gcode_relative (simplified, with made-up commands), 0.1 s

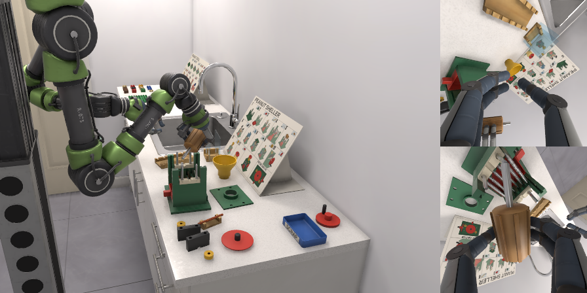R 441 -63 235, 14 51 -85, -72 64 26, 45, tips 0 -31 144, 12 31 146, -12 31 146. L 359 170 205, 75 -13 -64, 60 55 59, 13, tips 0 16 146, 12 -15 147, -12 -14 147. Base. Camera 124 -1182 709, 31 86 -39, 94 -33 3

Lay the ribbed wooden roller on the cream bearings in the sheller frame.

T1 G91 G1 X-5.9 Y2.5 Z-7.2 A-5.1 B-0.4 C6.3 S30.9
T2 G91 G1 X0.0 Y0.0 Z0.0 A0.0 B0.0 C0.0 S12.8
